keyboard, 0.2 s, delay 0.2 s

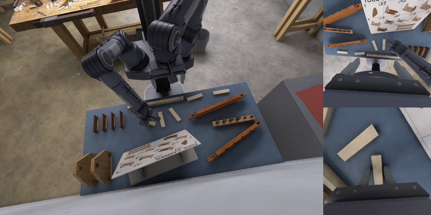R -183 931 325, 0 100 0, -30 0 -95, 38. L -25 506 341, 0 100 0, -99 0 -15, 100. Base. Camera 947, -9 90 42, 99 10 0

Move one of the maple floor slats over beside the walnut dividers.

R> x38 L> a1 x63
